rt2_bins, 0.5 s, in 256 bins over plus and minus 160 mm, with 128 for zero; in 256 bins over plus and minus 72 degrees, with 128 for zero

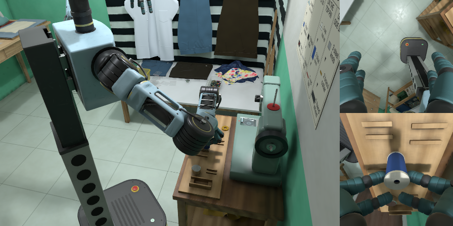R 368 -268 46, -15 -16 -98, 71 -70 0, 25, tips 19 -20 108, 19 21 109, -19 11 106, -19 -14 106. L 382 293 474, 0 0 -100, 0 -100 0, 112, tips 19 66 131, 19 -66 131, -19 -66 131, -19 66 131. Base. Camera -116 -927 819, 36 72 -59, 87 -48 -5

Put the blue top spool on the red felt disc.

0 147 112 199 128 128 158 232 128 128 128 128 128 128 128 128 128 128 128 128 128 128 128 128 128 128 0 128 128 128 128 128 128 128 128 128 128 128 128 128 128 128
